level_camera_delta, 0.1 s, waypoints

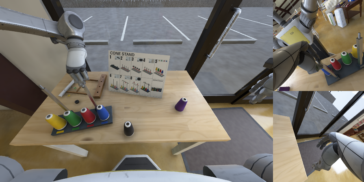R 493 296 240, 0 100 -1, 76 0 65, 60, tips 12 12 134, 26 89 136, 7 89 135, -11 43 71. L -249 290 307, -1 100 -9, -23 9 97, 0, tips 17 -38 134, 17 -61 136, 7 -49 68, -11 -47 60. Base. Camera 548, 0 74 67, 100 0 0

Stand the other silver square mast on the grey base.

R499500500500498500500t500501500i500500500m500500500r500500500 L500500500500502499501t500501500i500499500m500500500r500501501 B500500500
